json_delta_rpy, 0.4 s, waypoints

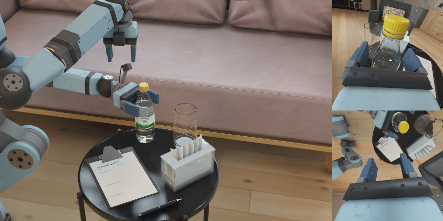R 574 188 852, 0 0 -100, 98 19 0, 58. L 631 228 658, 89 -45 0, -45 -89 0, 86. Camera 986 -1052 1563, -18 80 -57, 98 22 0

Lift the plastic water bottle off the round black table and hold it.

{"right": {"position": {"x": 0.1, "y": 0.1, "z": -0.3}}, "left": {"position": {"x": 0.0, "y": -0.1, "z": -58.7}, "rotation": {"roll": 0.0, "pitch": 0.1, "yaw": 0.0}}}
